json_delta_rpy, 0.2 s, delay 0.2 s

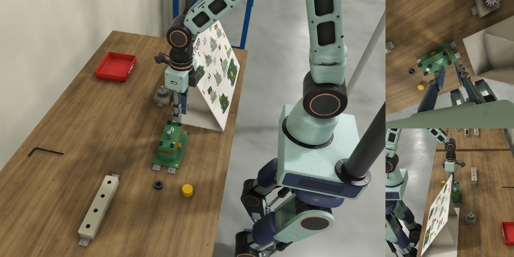R 422 -5 136, 1 0 -100, -19 -98 0, 31. Base. Camera 254 703 822, 12 -68 -72, -98 -21 3

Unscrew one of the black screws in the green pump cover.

{"arm": {"position": {"x": 0.2, "y": -0.6, "z": -0.1}, "rotation": {"roll": 0.1, "pitch": 0.1, "yaw": -23.9}, "grip": 0.15}}
